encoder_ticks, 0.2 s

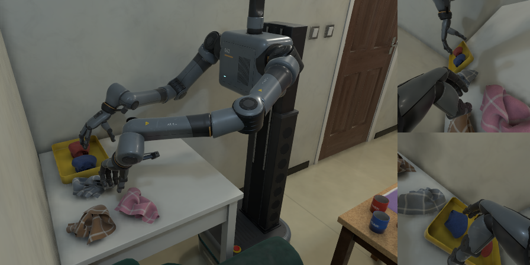R joints 30 25 -26 87 16 -69 34, 682 -191 891, 3 0 -100, 100 0 3, 96, tips 17 -12 122, 29 104 124, 6 106 125, -18 105 121. L joints 59 37 -56 61 100 -55 -64, 698 116 879, 16 -4 -99, -16 99 -7, 25, tips 17 -26 123, 25 -67 125, 6 -67 124, -14 -68 121. Torso joints 686. Base. Camera 859 927 1477, -45 -77 -46, -86 51 0
2390,2337,1748,3037,2226,1263,2431,96,17,-12,122,29,104,124,6,106,125,-18,105,121,2722,2474,1414,2745,3186,1426,1318,25,17,-26,123,25,-67,125,6,-67,124,-14,-68,121,686,0,0,2048

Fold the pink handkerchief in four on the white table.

2390,2337,1749,3038,2227,1263,2430,96,17,-12,123,29,105,124,6,106,125,-18,105,121,2717,2434,1424,2681,3193,1419,1246,25,17,-26,123,25,-67,125,6,-67,124,-14,-67,121,686,0,0,2048
